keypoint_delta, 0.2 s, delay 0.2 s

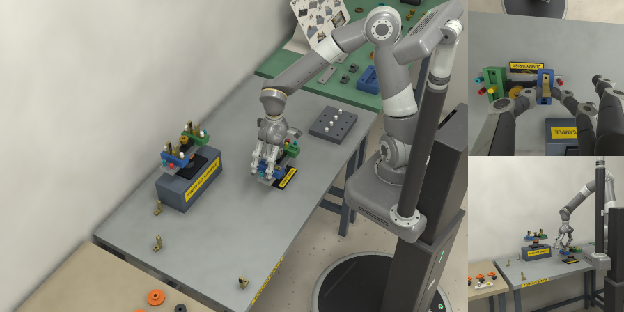R 64 1332 1372, -1 100 -5, -53 -5 -85, 12, tips 0 -18 175, 30 95 176, 0 17 178, -30 95 176. Base. Camera 1494, -4 69 72, 100 6 0

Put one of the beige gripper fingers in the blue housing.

R500500500506501510493500490t500493500i500514492m500507500r500514492
